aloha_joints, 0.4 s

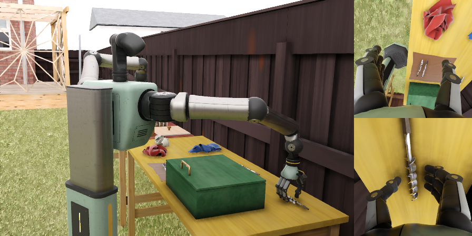R joints 95 62 -124 60 -65 16 -56, 517 -612 25, 0 0 -100, -84 54 0, 50, tips 0 -35 145, 23 33 147, 0 33 147, -23 33 147. L joints 136 44 -132 96 -81 31 -78, 536 342 293, -1 0 -100, 87 -50 -1, 126, tips 0 76 145, 23 -74 147, 0 -74 147, -23 -74 147. Torso joints 747. Base. Camera -923 -1073 634, 78 60 -18, 62 -79 1
[2.381, 0.773, -2.308, 1.675, -1.409, 0.536, -1.356, 1.00, 0.000, 0.076, 0.145, 0.023, -0.074, 0.147, 0.000, -0.074, 0.147, -0.023, -0.074, 0.147, 1.658, 1.081, -2.162, 1.047, -1.130, 0.282, -0.977, 0.39, 0.000, -0.035, 0.145, 0.023, 0.033, 0.147, 0.000, 0.033, 0.147, -0.023, 0.033, 0.147, 0.747, 0.000, 0.000, 0.000]

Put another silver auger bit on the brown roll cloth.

[2.381, 0.773, -2.308, 1.675, -1.409, 0.536, -1.356, 1.00, 0.000, 0.076, 0.145, 0.023, -0.074, 0.147, 0.000, -0.074, 0.147, -0.023, -0.074, 0.147, 1.652, 1.078, -2.162, 1.042, -1.125, 0.284, -0.977, 0.40, 0.000, -0.035, 0.145, 0.023, 0.033, 0.147, 0.000, 0.033, 0.147, -0.023, 0.033, 0.147, 0.747, 0.000, 0.000, 0.001]
